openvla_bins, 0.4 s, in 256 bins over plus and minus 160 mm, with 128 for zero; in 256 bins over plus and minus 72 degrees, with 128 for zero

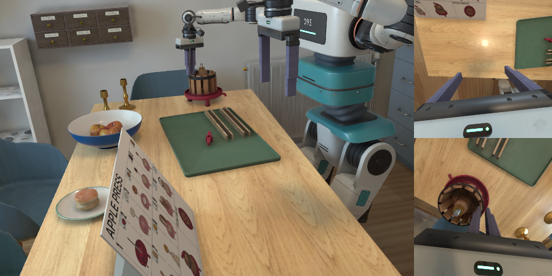R -80 -321 1950, 1 92 38, -84 22 -50, 13. L 176 -136 1000, 6 92 40, -30 -36 88, 128. Base. Camera 640, -6 -92 -40

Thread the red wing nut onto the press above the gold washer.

131 127 109 128 131 129 27 128 128 128 128 128 128 255 128 128 128
